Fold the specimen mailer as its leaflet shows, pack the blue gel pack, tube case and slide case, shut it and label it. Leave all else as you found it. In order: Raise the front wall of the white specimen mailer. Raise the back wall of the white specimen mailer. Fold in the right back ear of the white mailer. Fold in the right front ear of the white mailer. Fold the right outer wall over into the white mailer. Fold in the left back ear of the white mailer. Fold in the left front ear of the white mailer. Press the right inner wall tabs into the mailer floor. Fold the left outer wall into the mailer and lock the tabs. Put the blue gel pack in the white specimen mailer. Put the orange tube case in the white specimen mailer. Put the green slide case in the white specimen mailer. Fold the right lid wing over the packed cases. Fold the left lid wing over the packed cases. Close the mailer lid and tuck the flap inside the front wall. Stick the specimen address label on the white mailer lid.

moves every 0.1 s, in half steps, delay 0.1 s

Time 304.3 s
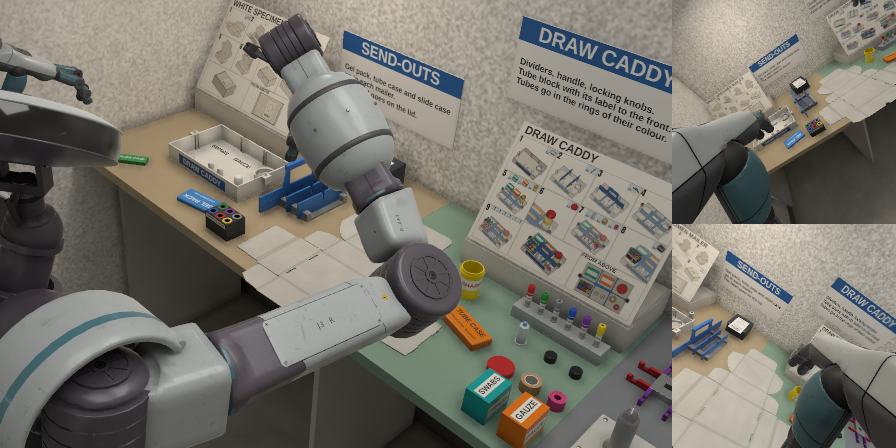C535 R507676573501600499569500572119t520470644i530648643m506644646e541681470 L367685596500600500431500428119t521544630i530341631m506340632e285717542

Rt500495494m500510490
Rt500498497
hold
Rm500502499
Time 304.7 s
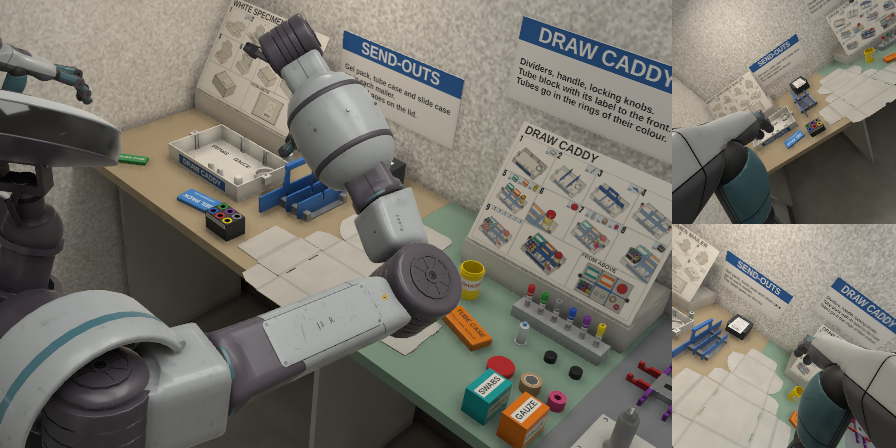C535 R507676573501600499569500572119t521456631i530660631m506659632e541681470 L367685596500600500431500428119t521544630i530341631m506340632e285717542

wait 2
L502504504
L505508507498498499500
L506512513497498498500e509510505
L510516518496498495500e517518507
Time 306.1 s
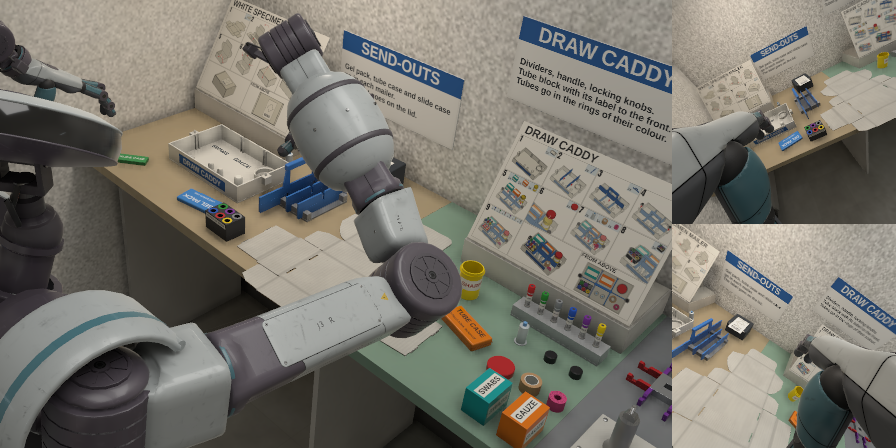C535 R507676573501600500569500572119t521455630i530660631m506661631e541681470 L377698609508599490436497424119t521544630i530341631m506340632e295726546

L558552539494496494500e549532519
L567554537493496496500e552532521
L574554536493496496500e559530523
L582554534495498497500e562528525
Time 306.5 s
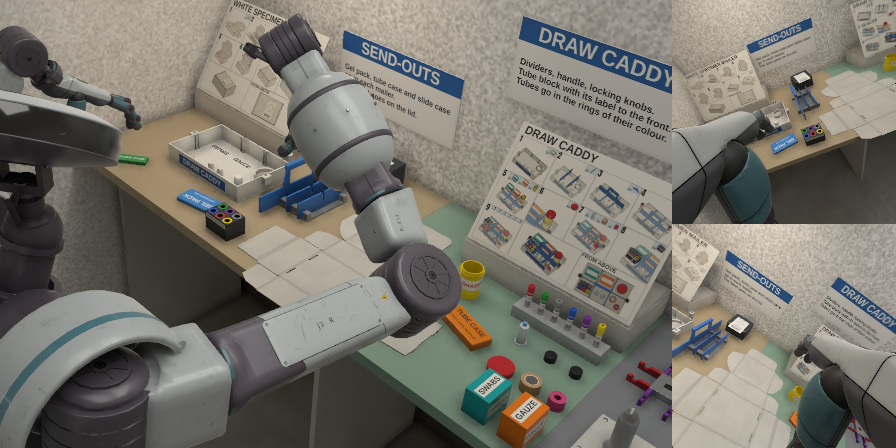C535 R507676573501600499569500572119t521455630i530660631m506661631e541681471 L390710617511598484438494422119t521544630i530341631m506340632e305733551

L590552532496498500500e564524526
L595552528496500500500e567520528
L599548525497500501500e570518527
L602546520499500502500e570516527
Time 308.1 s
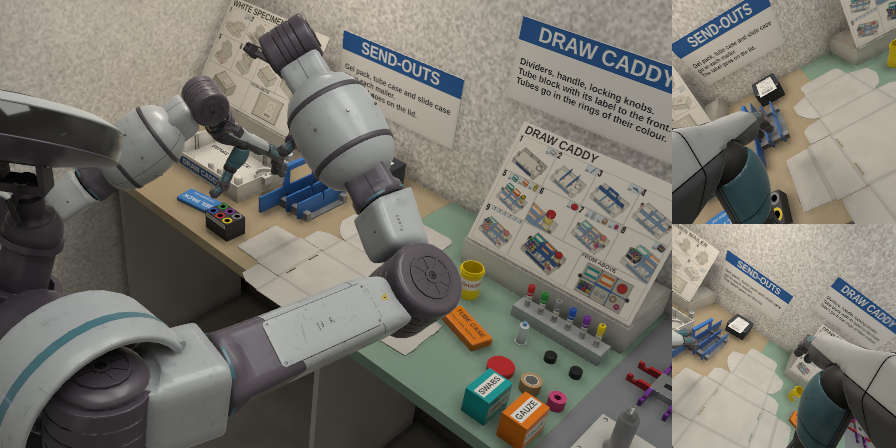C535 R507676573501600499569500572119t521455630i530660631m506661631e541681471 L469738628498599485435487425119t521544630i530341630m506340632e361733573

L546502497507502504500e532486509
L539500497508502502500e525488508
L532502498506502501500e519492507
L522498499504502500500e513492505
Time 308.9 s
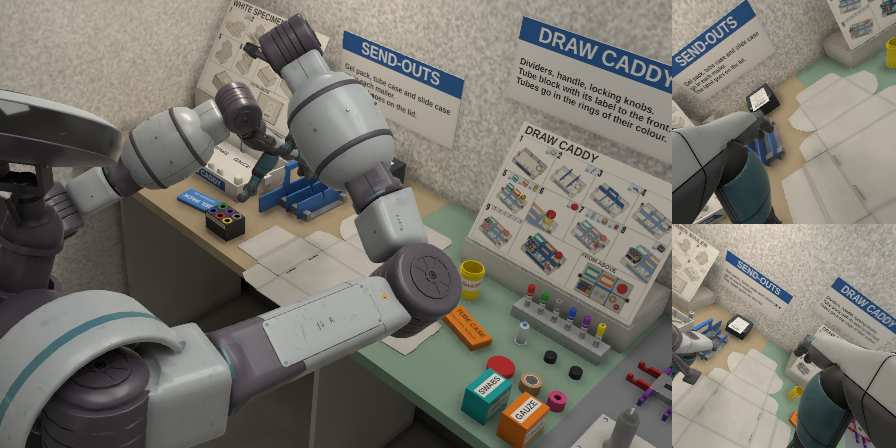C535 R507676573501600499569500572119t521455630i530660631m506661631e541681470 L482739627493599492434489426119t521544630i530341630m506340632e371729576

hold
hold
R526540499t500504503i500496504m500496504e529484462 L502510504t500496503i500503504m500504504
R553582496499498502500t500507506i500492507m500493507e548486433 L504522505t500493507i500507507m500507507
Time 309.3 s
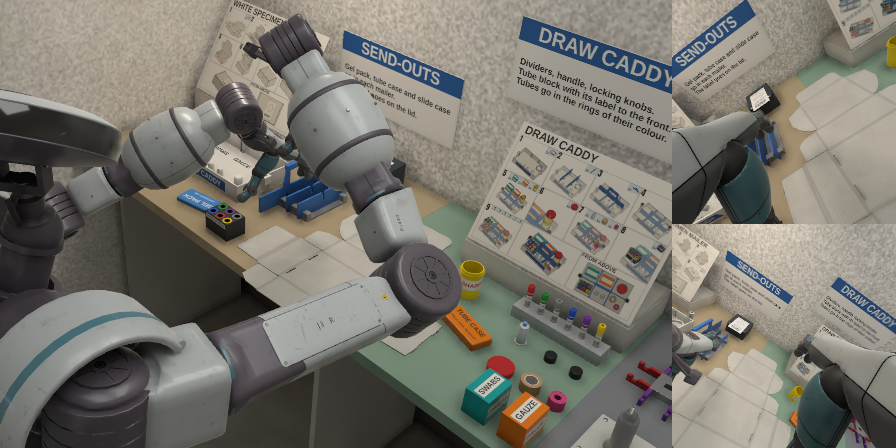C535 R507677573501600500569500572119t521456630i530660631m506661631e541681470 L482739628493599492434490426119t521544630i530341631m506340632e371729576

R570602492498498503500t500510510i500489510m500490510e544518433 L509528505t500490509i500510509m500510509
R570600492497500505500t500511510i500488510m500489510e529546447 L510526506t500489509i500511509m500511509
R568600495498500503500t500511508i500488509m500489509e521556452 L507526508t500489508i500511509m500511509
R565598496498498503500t500509506i500489508m500488508e518554453 L504526509t500491506i500511509m500511509
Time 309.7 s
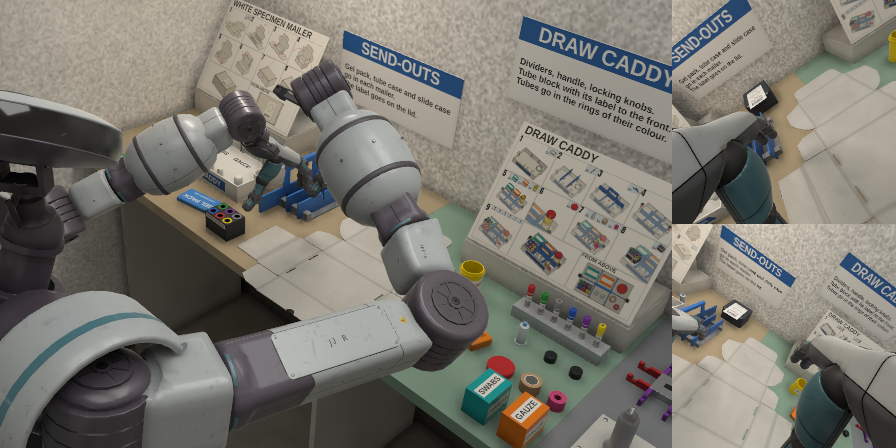C535 R522698572499600497569503573119t521467641i530648642m506649643e549684458 L484744629493599492434489426119t521533640i530352641m506351642e372731575

R563600495t500506504i500489508m500488508e516552454 L505526507t500494504i500512508m500511508
R564598493499500502500t500504502i500489507m500488507e512548456 L506526506t500496502i500512507m500512507
R566598494499500502500t500503501i500488506m500489506e504556461 L508524507t500497501i500512506m500512505
R566598494498498503500t500503501i500488504m500489503e500562465 L508526507t500497502i500511505m500512503
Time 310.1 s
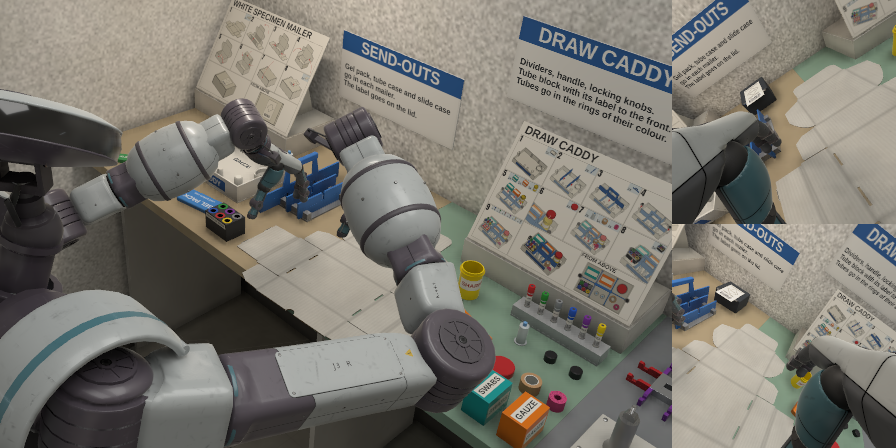C535 R535719571497600495568505573119t521475646i530634652m506634652e552694449 L485750631493599492434489426119t521524646i530366651m506365652e372732574

R564600493t500506503i500495502m500495501e501554466 L505528507t500494504i500509503m500504502
R563598495499500502500t500508505i500498501m500496500e500542468 L505528507t500492505i500502501m500503501
R563598495499498502500t500510505i500497500m500496500e500538472 L506524506t500490505i500502500m500503500
R564598493499498502500t500511504e498536476 L506524506t500489504i500502500
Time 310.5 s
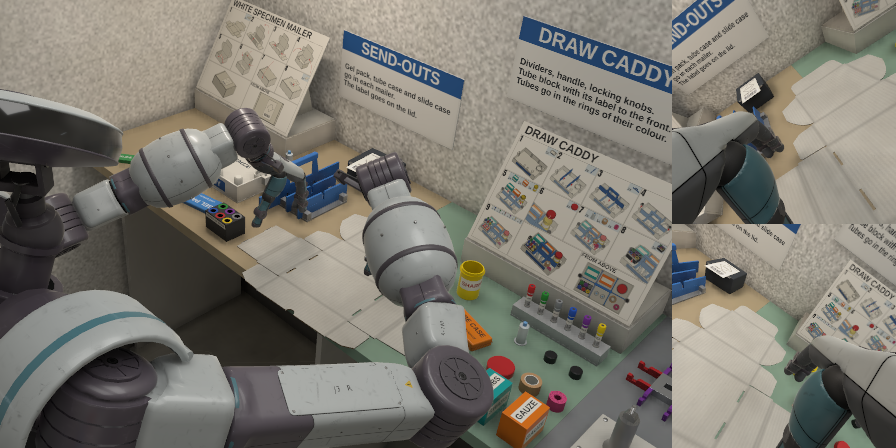C535 R549740569495600493567509574119t521482650i530627654m506627654e552706442 L486756632493599492434489425119t521518650i530374655m506373655e373734573

R565602492499500502500t500504501i500498500e496536479 L506530506t500494502
R560590496499500502500t500515504i500491502m500494501e493530484 L507522508t500497501
R536556498t500503501i500501500m500500501e496518491 L504514505t500498500i500499500
R512520500m500501500 Lt500496501i500502500m500502500
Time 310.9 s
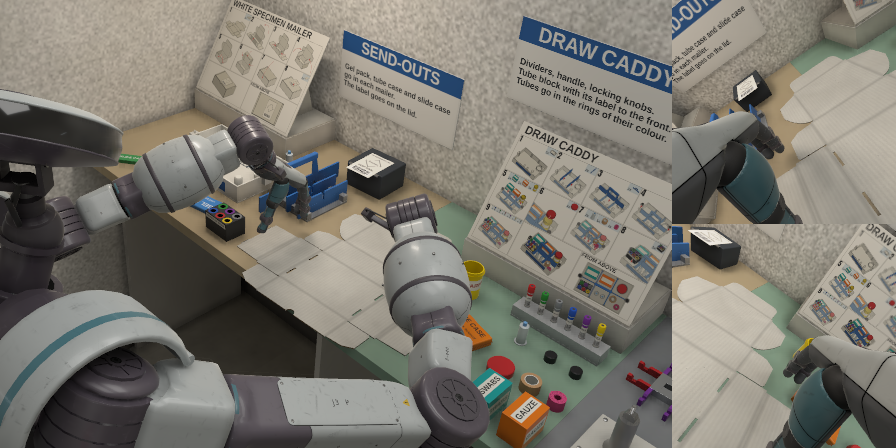C535 R562761568493599491566511574106t521494654i530619656m506621655e551713438 L487761634493599492434489425113t521510653i529377655m506376654e374735572

Ri500505499 L498500499t500499500i501500500m500501500
Lt500499500
R498500499 Li500499500
hold
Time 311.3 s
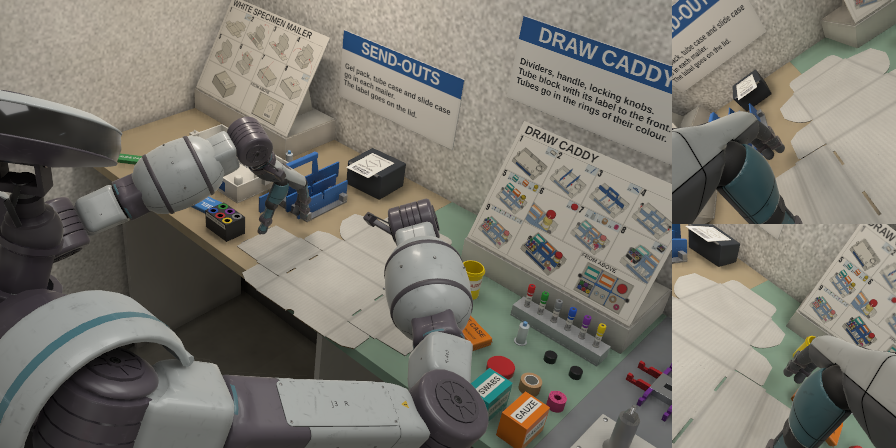C535 R562761568493599492566511574110t521493654i530624655m506623655e551713437 L487761633493599492434490425110t521507653i530377655m506377654e374736572

L502500501
L502500501
hold
hold
R494522499 L498520499
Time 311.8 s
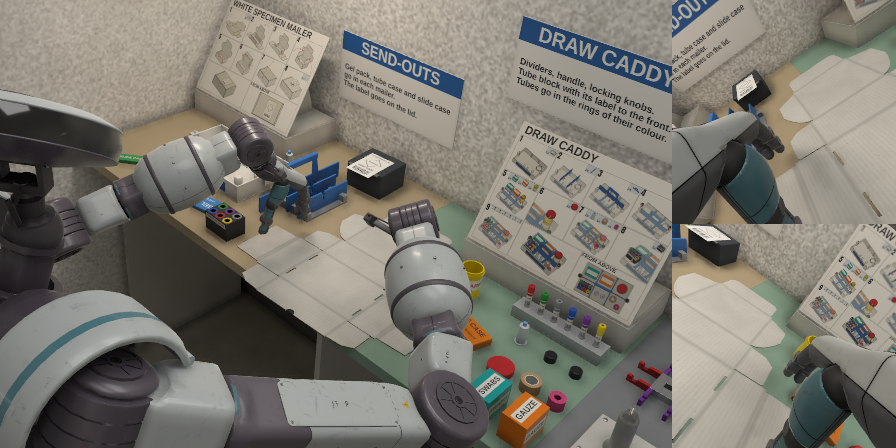C535 R562761568493599492566510574110t521493654i530624655m506623655e551713437 L487761634493599492434489425109t521507653i530377655m506377654e374736572

R486544496 L498540499500502500500
R481558496500502500500 L497550501
R485550498 L497542501500502500500
R490542497 L497538498
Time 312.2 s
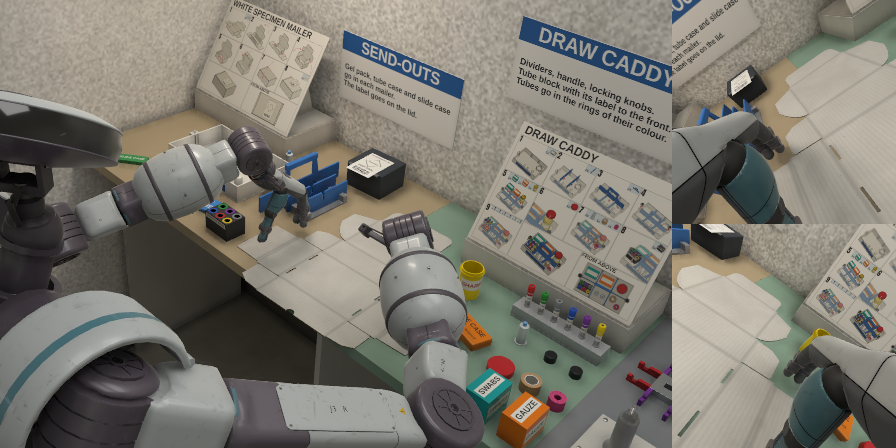C535 R560769567493599492567510574110t521493654i530624655m506623655e549718436 L487768634493599492434489426109t521507653i530377655m506377654e373738570

R492532493 L494530494
R490514489 L490514489
R483510478e504502481 L485504482
R477508456499502502500e511504462 L482502464500502500500
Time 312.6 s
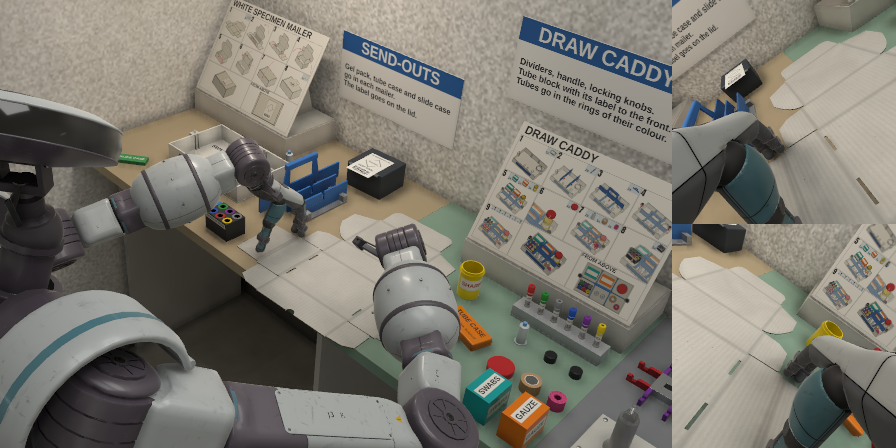C535 R558774566494600493567509574111t521493654i530624655m506625654e548721435 L486774632493599492433489426110t521507653i530377655m506377654e371740569

R475508439m500496501e515508446 L480502447
R475506432496504502500m500496501e514510444 L480502440500502500500
R477506433m500495502e511506446 L480502442497502501500
R478506439m500495501e510504448 L484502449497504501500
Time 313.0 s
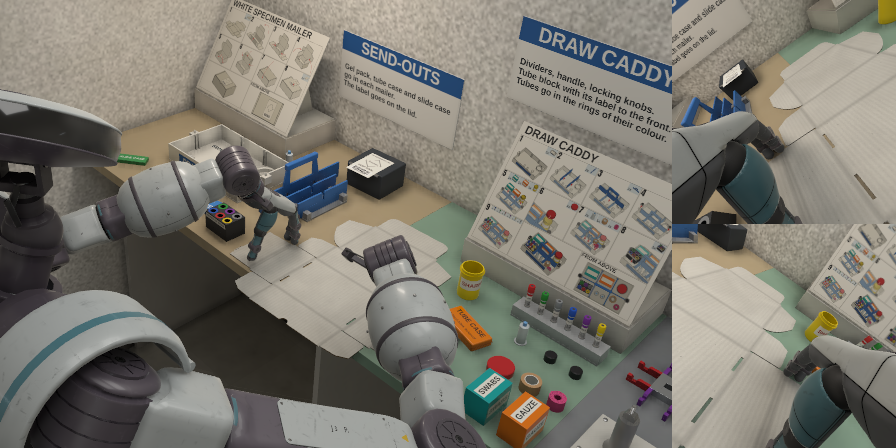C535 R553775556495600494568508573111t521493654i530624655m506626654e551722425 L481774623493600493432491427110t521507653i529376655m506377654e364743566

R479506441497502505500e508502451 L485502454
R480508447497504505500m499495501e506504457 L487502455i501501500
R482506452i500499500m499495501 L488502458499502502500
R486506460 L490502466
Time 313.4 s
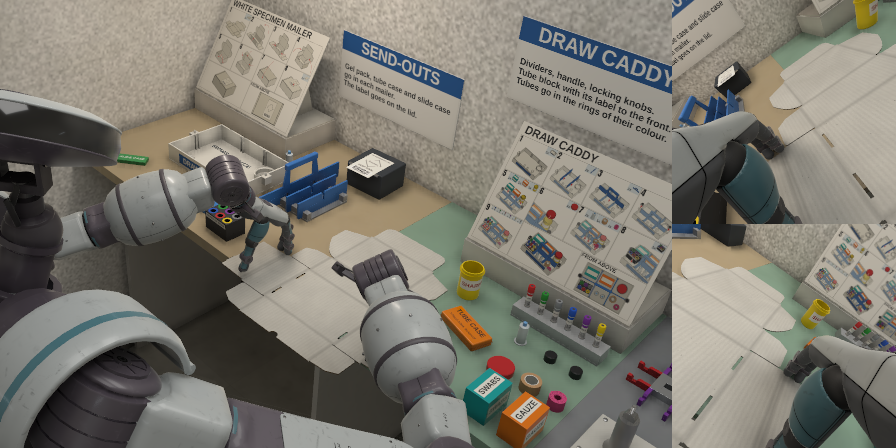C535 R548775544494600495569508572111t521493654i530624655m506624654e553723414 L478774612494600493431491428110t521507653i530376655m506377654e357745564

R489508468i500499499 L493500477
R494508483495502504500 L497502489497502501500
L499502497
R499508497i500501500
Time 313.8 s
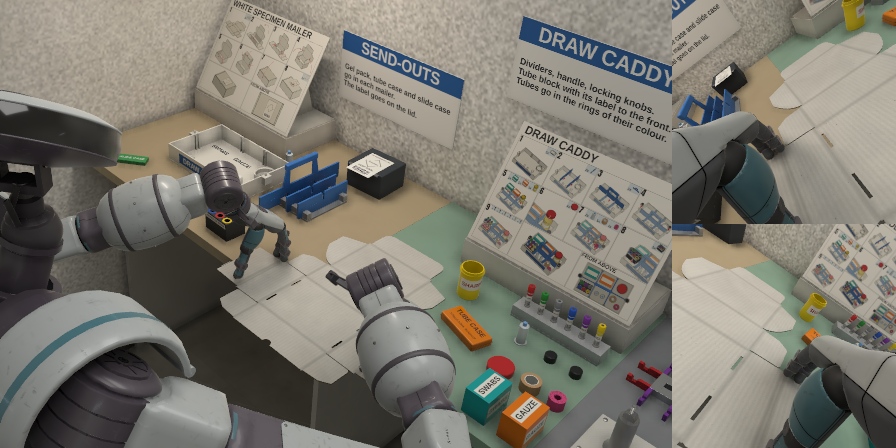C535 R546774538494600494570508571109t521493654i530623654m506623655e553723408 L476774607493600493430490429110t521507653i530376654m506377654e354746563

R499508497496500502500
Rm500497500 Lm500499500
R499506497 L502498501t500499500i500503500m500502500
R499492497 L502482501t500495500i500506500m500506500
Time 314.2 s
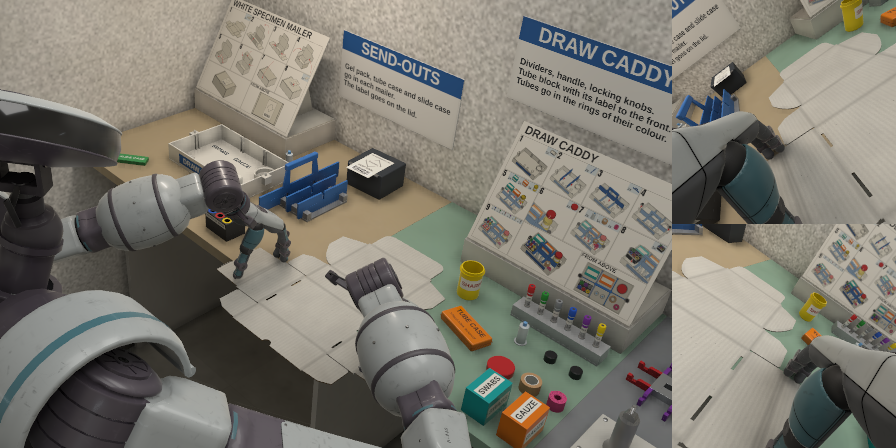C535 R546775538494600494570508571110t521493654i530624654m506624654e553723408 L476774607493600493430490429110t521507653i530376654m506377654e354746563

R498478499498498503500t500498500i500501501m500498501 L501466498502498501500t500492500i500509500m500509500
R486478508499482502500t500495499i500505500m500505501 L498464480514492492500t500490500i500510500m500511500
R471492513502464501500t500494498i500505499m500508500 L495474458524486482500t500489500i500510500m500511500e458516478
R465500517502454501500m500507499 L493482445531482479500t500489500i500511500m500511500
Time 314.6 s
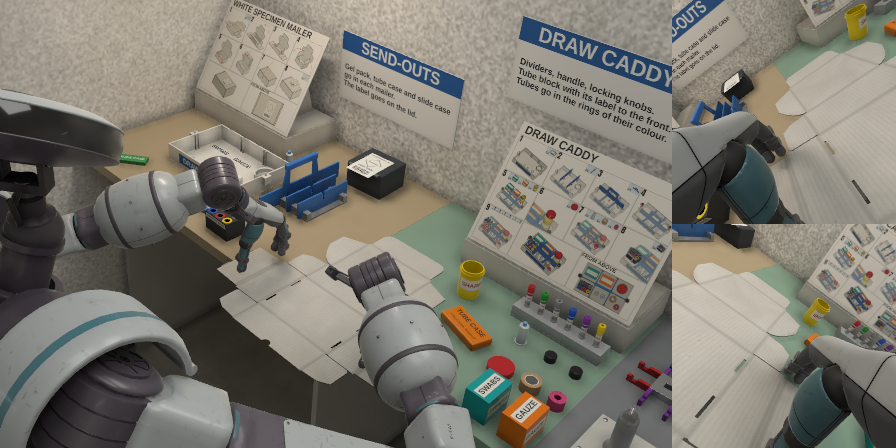C535 R544772539494600492563510577115t521490653i530627654m506624655e554722409 L476768604497600499433498426090t522498654i530387654m506387654e353745563

R467496520504452500500m500504499e506486501 L493482445532482477500t500490500i500511500m500511500
R471498525504454500500i500501500e506484506 L494484443532482477500t500490500i500511500m500511500
R473500526504454500500 L493486445532482477500t500491500i500511500m500511500
R471502529503454502500 L494488443534482478500t500491500i500511500m500511500
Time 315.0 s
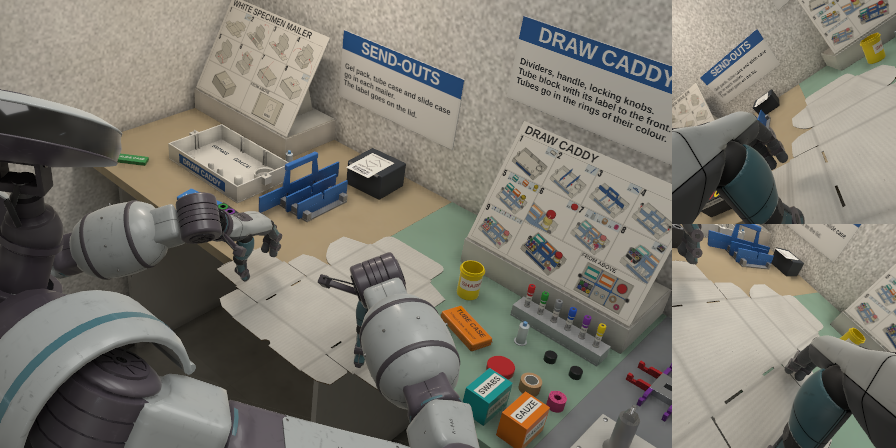C535 R537771543497600493533508594119t521487652i530630653m506630654e555720409 L475764593513596523445526421064t522485654i530401655m506401654e344752555

R472500532503454502500 L493492440534482478500t500491500i500511500m500512500
R474500533504452500500 L492496435535486476500t500491500i500505500m500505500
R474500533504454500500 L490502427535494476500t500490500i500505500m500505500e466538436
R472502537503454502500 L487512416535502479500t500498499m500501500e450528436
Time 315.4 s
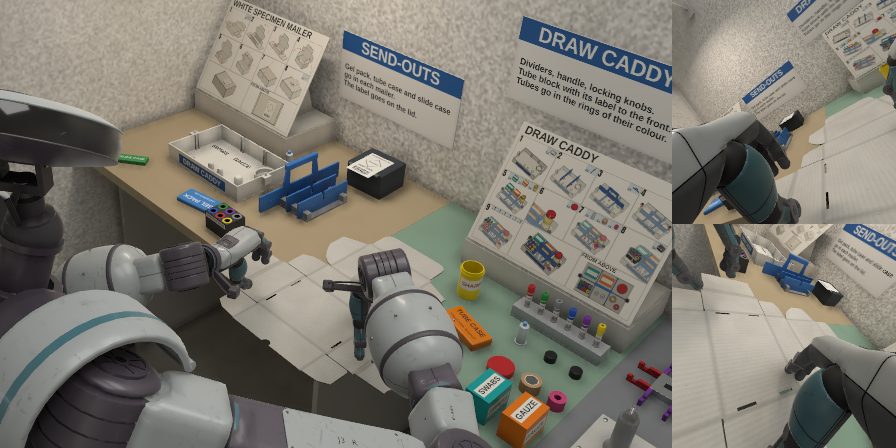C535 R531772550499600494498506600119t521486652i530630654m506630654e555718414 L474761582525584547461554425042t522474654i530412655m506412654e340762542

R471500541503454502500 L485520410535510479500t501488497i500511498m500507499e440520432
R472500544504454500500 L484526405538512478500t500499500i500502500m500502500e435516429
R472502544504454500500 L484532405538512478500t500495500i500503500e441512435
R472500548504454500500 L490536411535514479500t501488498i500507499m500504499
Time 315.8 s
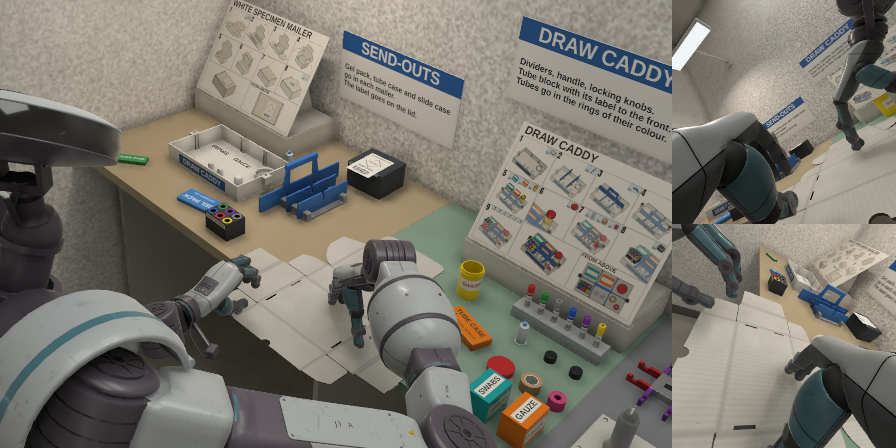C535 R525772559500600497464503593119t521486652i530630654m506630654e553717424 L471764563540564565468577445029t522467652i530418654m506417654e328767528

R471500550503454502500 L501544419534518478500t500501500i500498500m500499500
R467502553503454502500 L522558434530524480500t499504501
R470504552503456499500 L543566454524530482500i500493501e509502508
R481516533501472498500 L560548496514524487500e538506527
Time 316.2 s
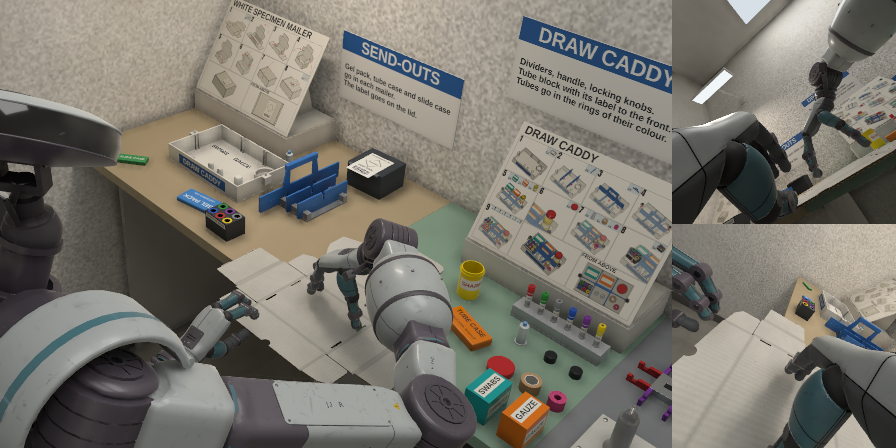C535 R518772570499600500434500575119t521486652i530630654m506630654e548718439 L474773548558540571475592469030t522467653i530417654m506416654e321769518

R496528511 L569522533507512495500e552508530
R503536499 L549506531503506499500e537506519
R502530497 Le511500509
R498528496
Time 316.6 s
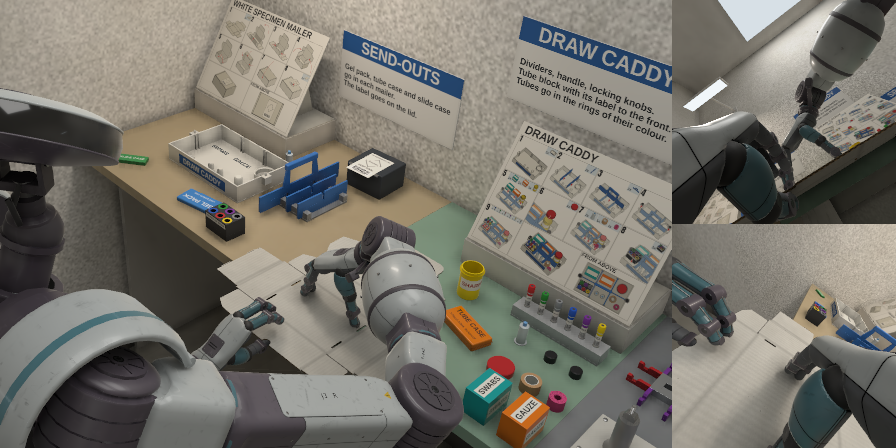C535 R517776573500600501428499569119t521486652i530630654m507630653e544719446 L485777552565534568476594476033t521469653i530415654m506415654e330770523

hold
R500524500t502500501m500499502
R501524498
Rt502502501 L502500504
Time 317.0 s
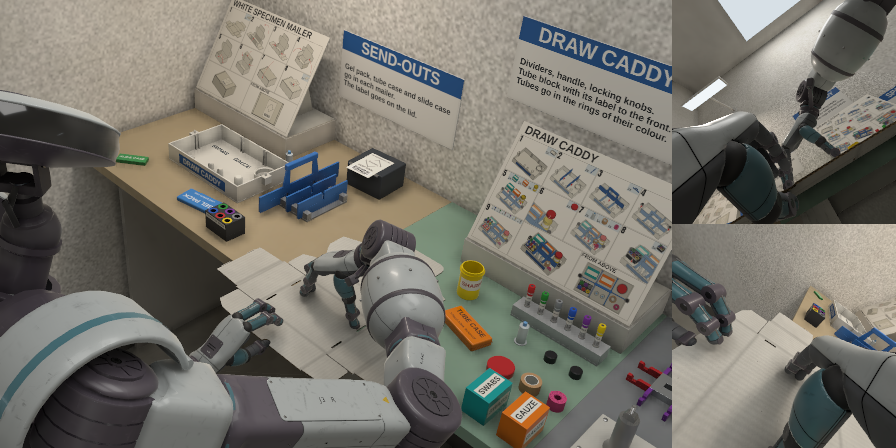C535 R517776573499600502428498570119t520485651i530630654m506629653e544721445 L485777552566534567476594476033t521469653i530415654m506415654e329770523

Rt502502501
Rm500500502 L501500505
Rt503501500
hold
L502500504
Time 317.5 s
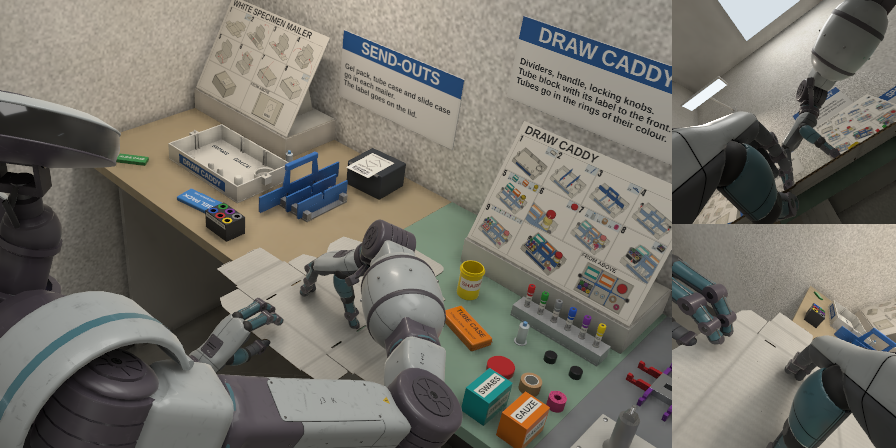C535 R517776573499600503428497570119t521486652i530630654m506630654e544721445 L485777552566534567476594476033t521469653i530415654m506415654e329770524

Rt503502501m499500502
hold
hold
L499486502
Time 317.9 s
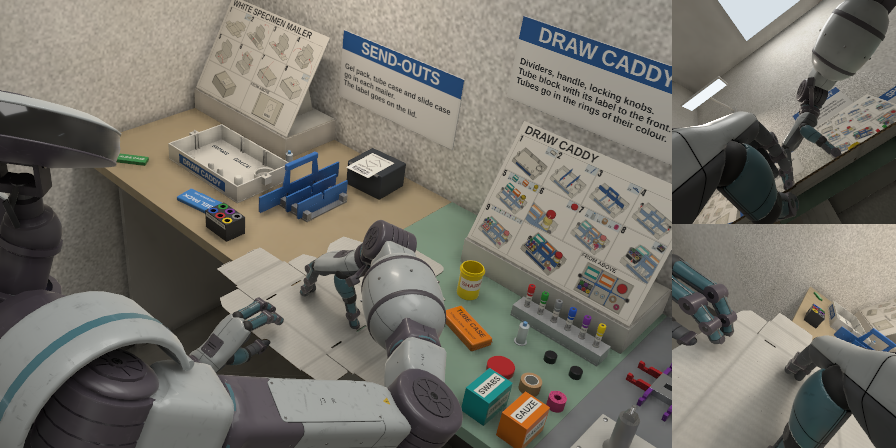C535 R517776573499600503428497569119t521486652i530630654m506630655e544721445 L485776552566534567476594476033t521469653i530415654m506415654e329770524

Rm499501501 L497462501
Rt503503500 L502448504
L507444511
Rt504503500 L517448519t501494498
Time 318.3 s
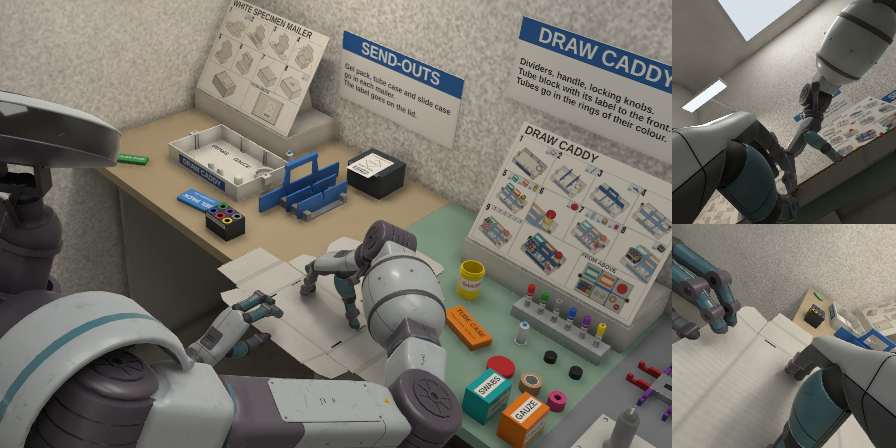C535 R517776573499600503428497569119t521486652i530630654m506630655e544721445 L485770552566534567476594476038t521474654i530415654m506415654e329770524

Rt504504501m499501500 L523454528t501491498e522496522
Rt504505501 L531464534t501490498e530498524
Rt504506502 L537472540t501488498e534500522
Rt504505501 L539486544t501487498e536502518
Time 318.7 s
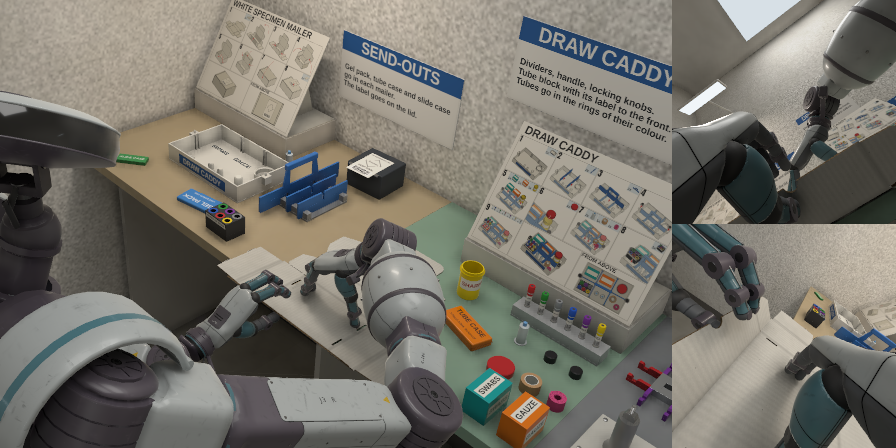C535 R517775573499600502428498569119t521486651i530630654m506631654e544720445 L489760556566534567476594476039t521475654i530415654m506415654e332769528

Rt504505501 L541498545t501487498e538502518
Rm499499502 L540514542e537504512
L539524541e536504510
Rm500499502 L527524530t500497500
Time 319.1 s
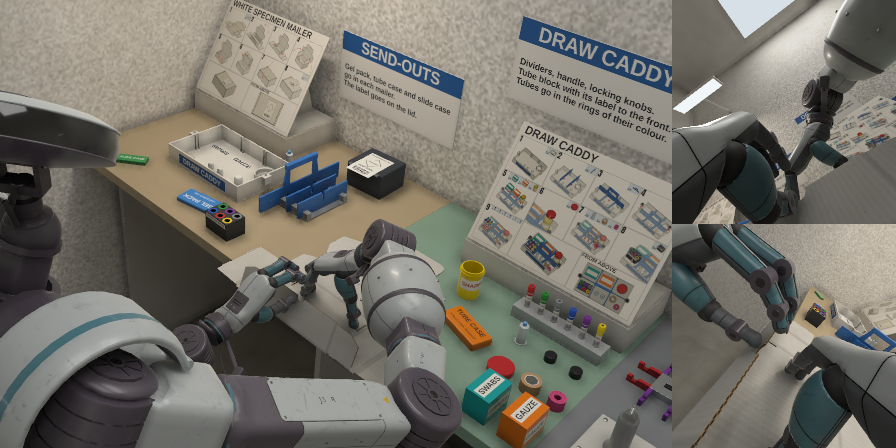C535 R517776573499600502428498569119t523488651i530630654m505631654e544721445 L497759564566534567476594476029t522464652i530415654m506415654e340770531

Rt502503501 L513514517t500499501
Rt501503501m500499501 Lt499502501
Rt499500501i500498501m500498501 L502504504t499504501
Rt499504502i500495502m500497501 Lt499505501
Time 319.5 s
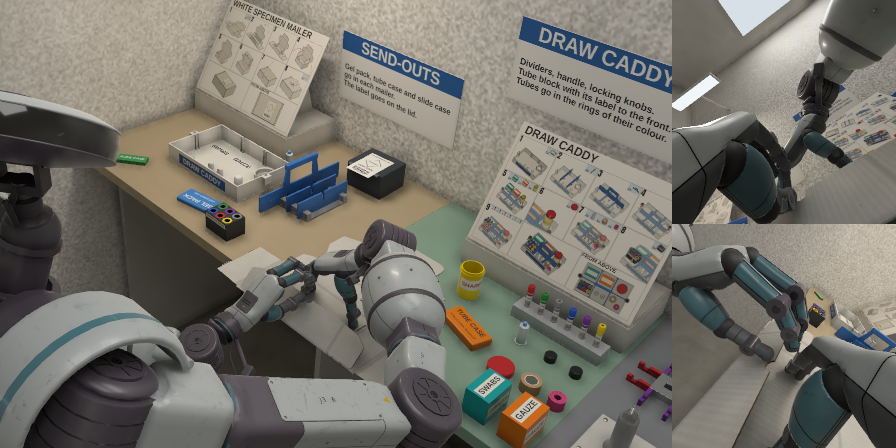C535 R517776573499600502428498569119t523488651i530630654m506630655e544721445 L500761568566534567476594476026t522462652i530415654m506415654e343770532

Rt499509502i500491502m500495500 Lt499506501
Rt499510502i500493502m500495501 L491486492t498507501
Rt499510503i500499500m500496501 L476458477t498509501
Rt499506502i500504499m500497501 L465442465t498509501e468490500
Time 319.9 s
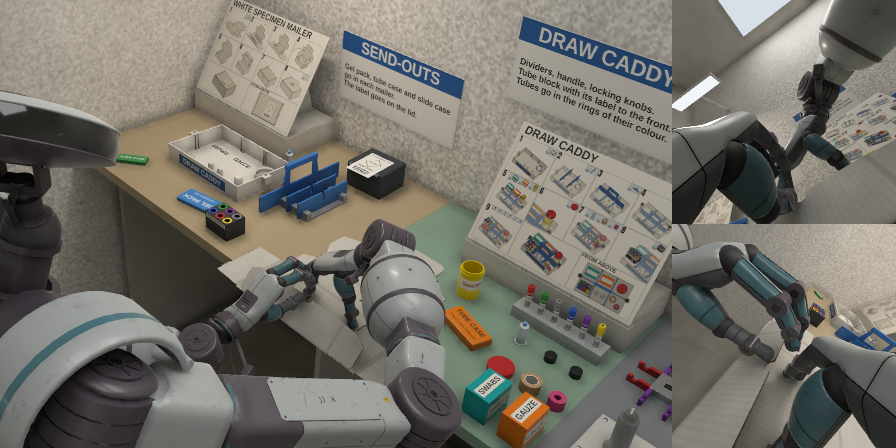C535 R517776573499600502428498570116t522489652i530620656m505630654e544721446 L499760567566534567476594476028t522464652i530415654m506415654e342770532

Rt499503501i500506498m500498501 L461440463t499506501e468488502
Rt499501500i500506498 L473458475e478492501
Rt499500500i500506498m500499501 L489484491t501498500e491498499
hold
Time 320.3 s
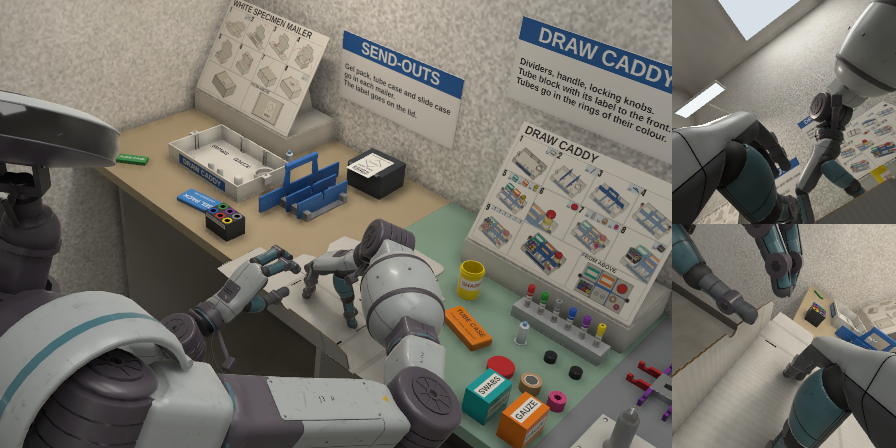C535 R517776573499600502428498570115t522490653i529621656m505630654e544721446 L492748559566534567476594476037t520473654i530415654m506415654e336768532

Rt500499500 Lt501496499
Ri500506498
Lt500499500
L503504502
Rt500499500
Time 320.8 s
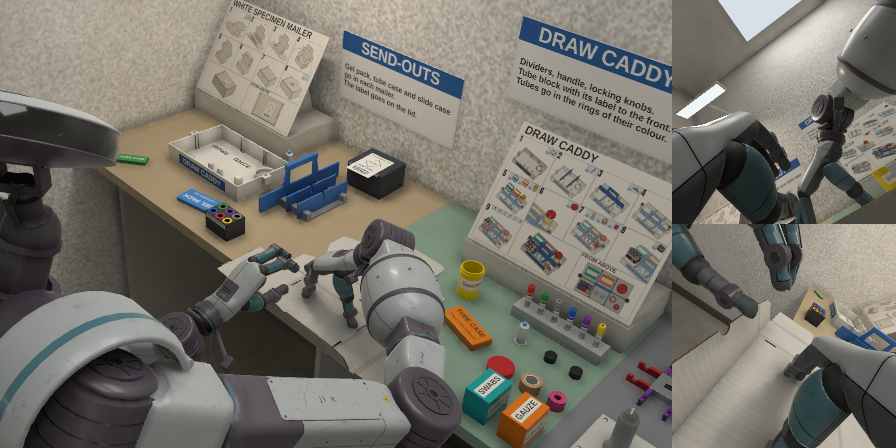C535 R517776573499600502428498570117t522489653i529624655m505630654e544721446 L492748559566534567476594476033t521469653i530415654m506415654e336768532

L503504502
Rt500498500
hold
hold
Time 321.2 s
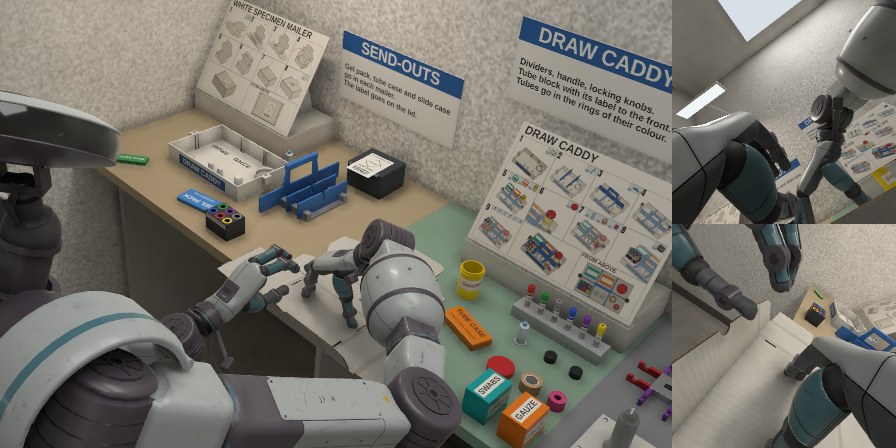C535 R517776573499600502428498570117t522489653i529624655m505629654e544721446 L492748559566534567476594476033t521469653i530415654m506415654e336768532

L485502530480496507500t500502500i500497500m500497500
Rm500500501 L468500558460494516500t500506500i500494500m500494500e477468535
L461496570452496518500t500509500i500491500m500491500e474450557
R501522498t499503501i501497500m500493501 L463494571451496520500t500511500i500489500m500489500e479442564
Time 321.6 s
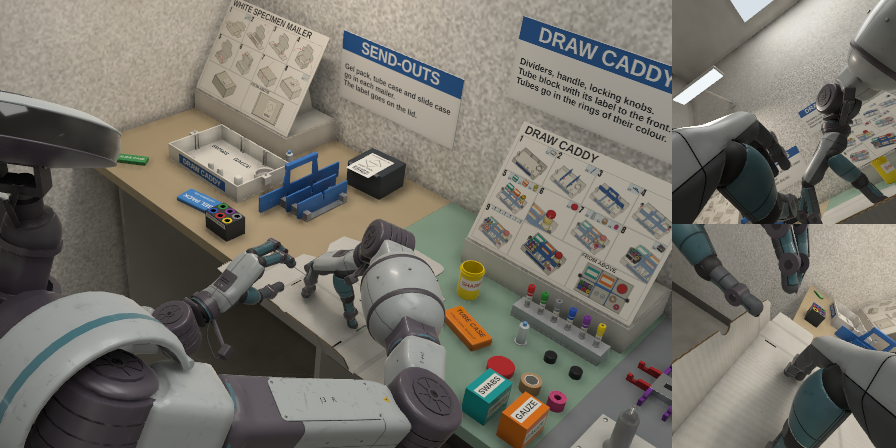C535 R517776573499600502428498570118t522489653i529624655m505630654e544721446 L488748565562546563472588463038t521471653i530413654m506413654e334765535

R502502497t499510503i500493501m500491501 L466496570451496520500t500512500i500489500m500489500e482438566
R500482496496500500500t500519504i500488501m501488501 L468492571453496521500t500512500i500489500m500488500e486432571
R484476491497500505500t500524504i500488501m501489501 L468494574453494521500t500512500i500489500m500489500e489428570
R468480484500500512500t500516502i500493499 L468492574452494518500t500509500i500491500m500491500e494426566
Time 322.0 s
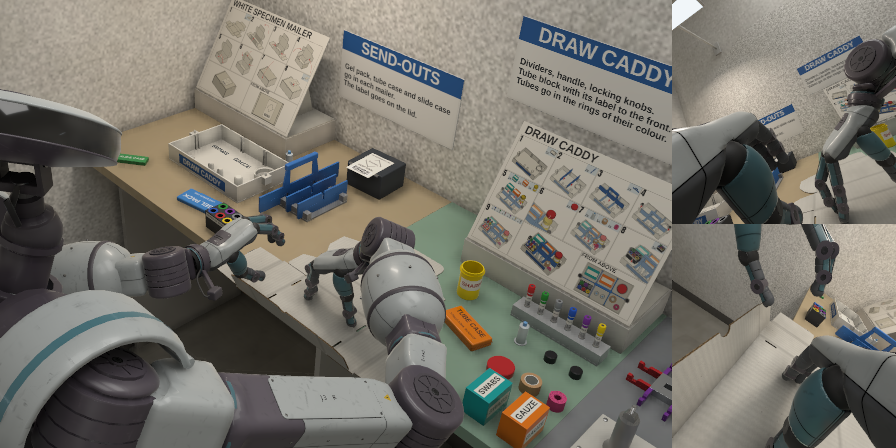C535 R517775573499600501428499570100t521497655i529615658m506621654e544720445 L480748579552574543462565434065t521485653i530399654m506399654e330752549

R459488479501500514500t500488497i501513497m500505500 L478494573451496516500
R458494478501502514500e504514477 L490498568451500513500
R458490480501502514500t500483497 L506500566451502504500
R468496484500500512500i500504499 L510502550460502497500
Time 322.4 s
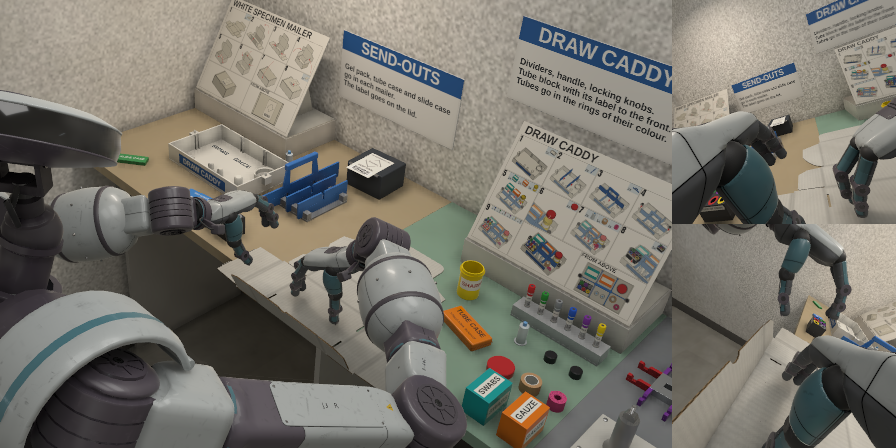C535 R508771569490600501429492570100t521499655i530619655m506621655e545722441 L475747594541590515458534416082t521493654i530391654m506391654e330738561

R483500493500500507500m500501500 L506504522479502497500
hold
L499502497
hold
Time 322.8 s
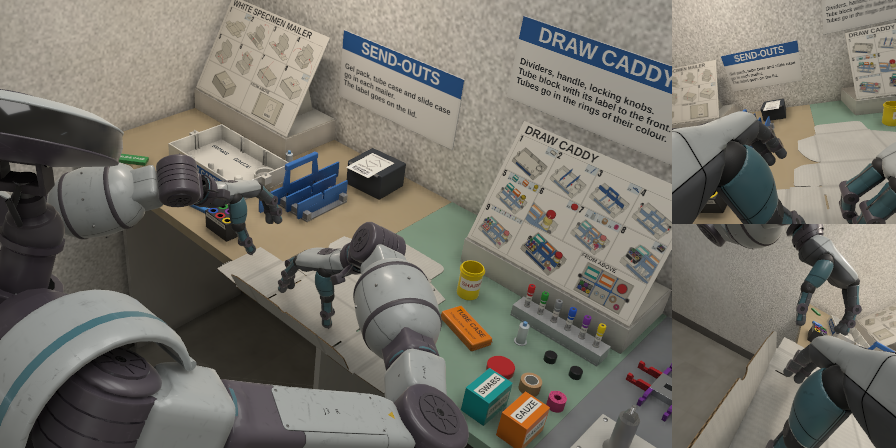C535 R504770567485599502430488570110t521492653i530623654m506623655e545723439 L477747599543590498457518411082t521493653i530391654m506390654e331735564

R500500500 L500500500
R498500499 L500502504496500500500
R493500496501500503500 L501502510492500498500
R481500489500500507500 L510508527479502497500
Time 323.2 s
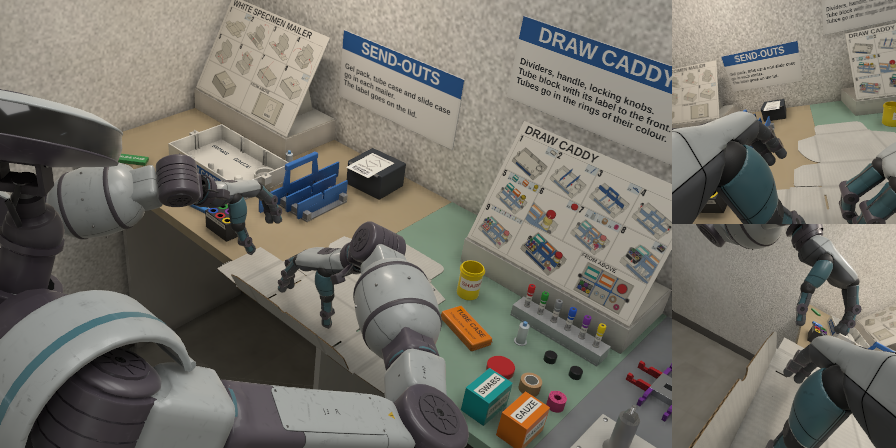C535 R504770567485599502430488570110t521492653i530623654m506623655e545723439 L477747600543590497458517411082t521493653i530391654m506390654e331735565

R469496482500500512500 L520510544462504494500
R471500486500500512500 L527510560452506491500
R485512494 L529510566450504490500
R495518497 L528512567450504490500
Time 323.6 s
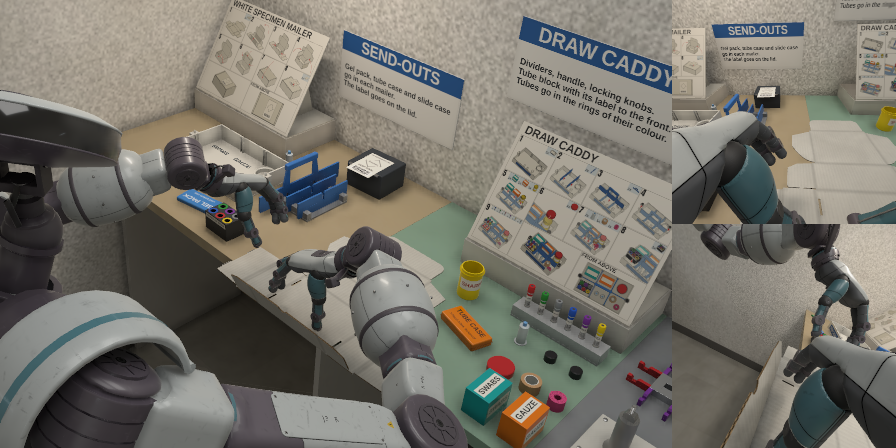C535 R498769564479598502431483570110t521492653i530623654m506623655e545726436 L481748607546585474455497411082t521494654i530391654m506390654e336734567

R498520496 L528514567450504490500
R498518496 L526518566452504491500
R497516498 L526520562452504491500
R498514499 L526528547453498493500
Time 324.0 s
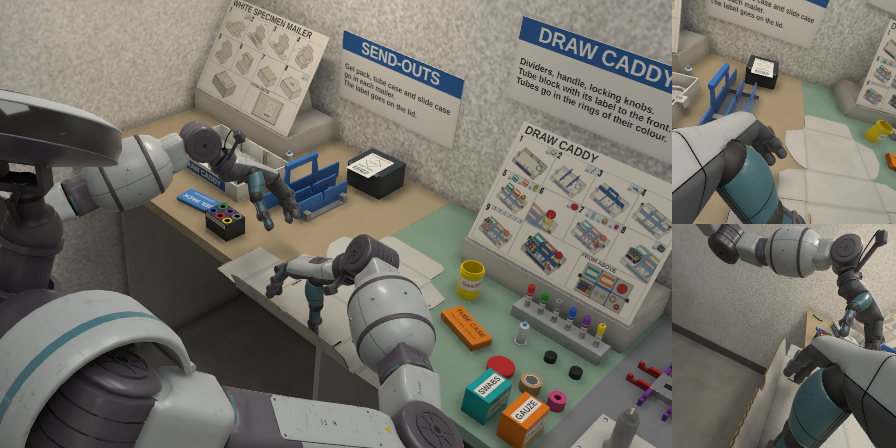C535 R497773563478597502431483570110t521492653i530623654m506623655e544728436 L487750620550566444451468419082t521494653i530391654m506390654e351735570

R499516497 L526542531454490496500
R499516497 L523556509456482500500
R498512499 L518564490460476502500
R498508499 L510550487471480502500
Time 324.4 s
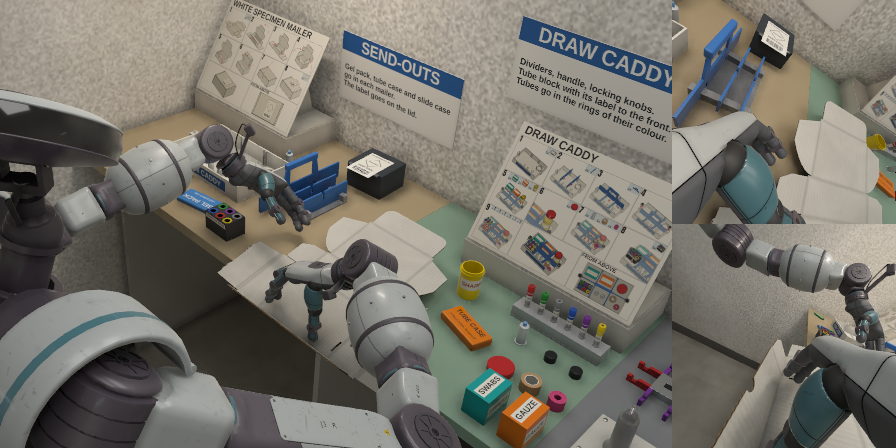C535 R497776563478598502431483570110t521492653i530623654m506623655e543730435 L493757626556541428453443432082t521494654i530391654m506390654e365738570

L504522493
L501502498499498502500
hold
Rt500501500
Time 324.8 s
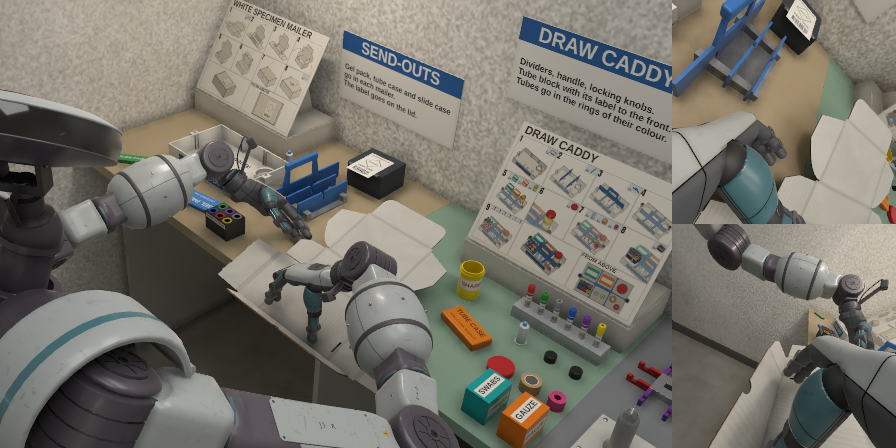C535 R497776563478598502431483570111t521492653i530623654m506623655e543730435 L494763625562532428460434436082t521494654i530391654m506390654e366741568

L501500498
L514500480
L529500462
L536502449
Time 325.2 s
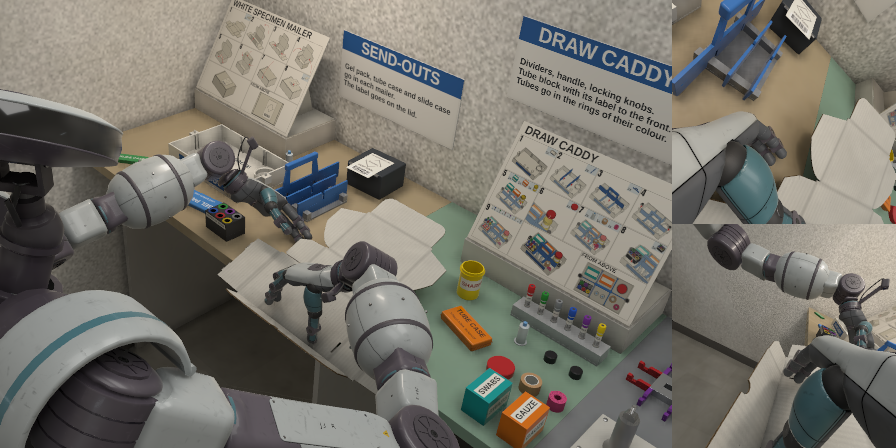C535 R497776563478598502431483570110t522492653i530623654m506623655e543730435 L495763623562532428460434436082t521494653i530391654m506390654e366742567

L537500448
L536502447e501512491
L534500446
L531500446
